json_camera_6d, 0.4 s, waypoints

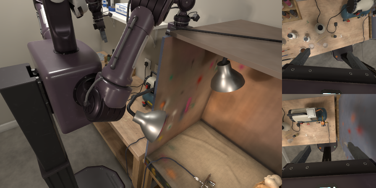R 163 -203 757, -7 80 60, 61 51 -61, 110. L -258 -385 1123, 19 85 49, 34 41 -85, 110. Camera 850, 7 -80 -60
{"right": {"position": [0.163, -0.203, 0.757], "rotation": [0.791, -0.325, 0.518, 0.608, 0.510, -0.608], "gripper": 0.110}, "left": {"position": [-0.258, -0.385, 1.123], "rotation": [0.923, -0.324, 0.208, 0.336, 0.413, -0.847], "gripper": 0.110}}

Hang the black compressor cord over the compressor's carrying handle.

{"right": {"position": [0.163, -0.204, 0.757], "rotation": [0.791, -0.326, 0.517, 0.608, 0.511, -0.608], "gripper": 0.110}, "left": {"position": [-0.309, -0.294, 1.202], "rotation": [0.926, -0.354, -0.132, 0.006, 0.365, -0.931], "gripper": 0.110}}
